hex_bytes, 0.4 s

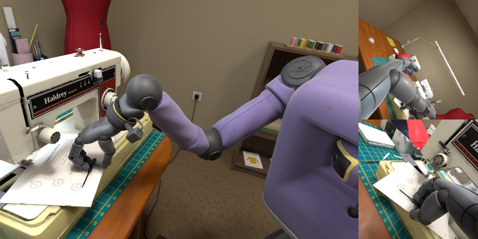R -143 337 370, 0 100 0, -100 0 -5, 22, tips 16 21 105, 26 59 106, 7 59 106. L 162 -40 55, -51 -17 85, 86 -22 47, 83, tips 17 11 104, 26 -92 107, 7 -92 107. Camera 447, 7 47 88, 99 -14 0

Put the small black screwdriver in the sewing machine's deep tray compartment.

7F6721803800800800BB1800800800800800800800800800800800800800800800000800800800800800800800800800
